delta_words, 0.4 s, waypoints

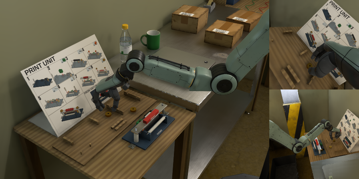R -130 795 1051, 0 100 0, -96 0 27, 35, tips 20 29 149, 31 83 150, 9 83 150, -13 48 79. Base. Camera 813, -1 56 83, 100 2 0

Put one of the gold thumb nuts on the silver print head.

R right 1 down 30 away 1 open 1t500501500m500500500r500500499
